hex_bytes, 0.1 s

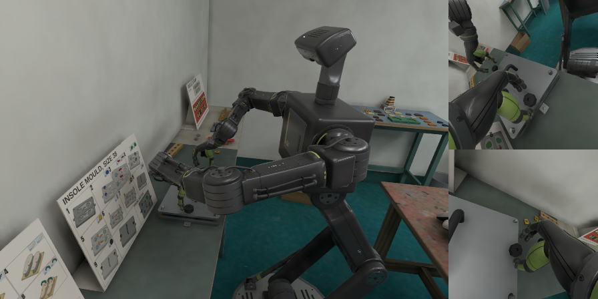R -61 617 1099, 0 100 1, -87 0 49, 51, tips 15 14 124, 24 80 125, 6 80 125, -10 40 65, -22 39 60. L -96 616 820, 0 100 0, -56 0 -83, 50, tips 15 -14 124, 23 -80 125, 7 -80 125, -10 -40 66, -21 -39 59. Base. Camera 699, 2 44 90, 100 -5 0

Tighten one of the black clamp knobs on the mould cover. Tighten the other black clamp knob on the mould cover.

75588976F8017FE6F879080080080080080080080080080080080080080080080085E8AD7478008008007A4800800800800800800800800800800800800800800800800800800
